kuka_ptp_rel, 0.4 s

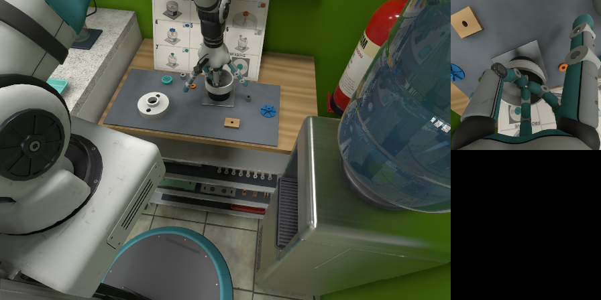R joints -1 60 86 0 34 -29, 644 11 85, 0 0 -100, 86 50 0, 3, tips 0 -9 132, 102 -33 139, 6 7 132, -6 8 132, -102 -33 138. Torso joints 822. Base. Camera 2 -266 704, 52 19 -83, 36 -93 2

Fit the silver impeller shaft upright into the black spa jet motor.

PTP_REL {A1 0.02, A2 -0.76, A3 0.45, A4 0.00, A5 0.30, A6 -0.01}
GRIP(0.2)
SET_index({index_x -3.5, index_y 1.3, index_z 2.3})
SET_little({little_x 4.7, little_y 1.2, little_z 2.4})
